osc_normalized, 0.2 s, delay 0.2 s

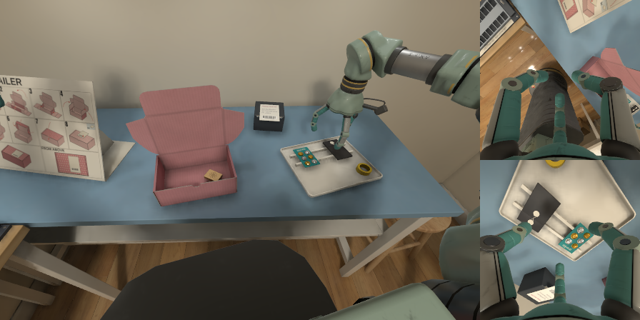R 515 -443 111, -1 1 -100, -21 98 1, 98, tips 0 -57 147, 50 29 147, -50 28 147. L 460 297 344, 17 0 -99, 92 -34 16, 44, tips 0 30 147, 25 -15 147, -26 -15 147. Base. Head -15 46. Camera 103 -22 512, 67 -18 -72, -26 -97 0

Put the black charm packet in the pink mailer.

[0.011, -0.054, -0.031, 0.002, 0.002, -0.064, -0.39, 0.000, 0.000, 0.000, 0.000, 0.000, 0.000, 0.000, 0.000, 0.000, 0.001, -0.003, 0.000, 0.000, 0.000, 0.000, 0.38, 0.000, 0.000, 0.000, 0.000, 0.000, 0.000, 0.000, 0.000, 0.000, 0.000, 0.000, 0.000, 0.000, 0.000]
